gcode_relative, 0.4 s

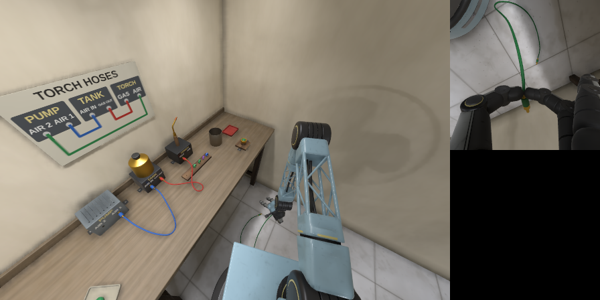R 545 3 416, 17 0 -99, 74 66 12, 0, tips 0 -15 158, 30 112 168, 0 9 161, -30 110 168. Base. Head 15 45. Camera 18 225 1528, 68 19 -71, 27 -96 0

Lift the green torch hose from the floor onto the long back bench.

G91 G1 X-0.3 Y-0.1 Z34.3 A0.0 B0.0 C0.0 S0.0
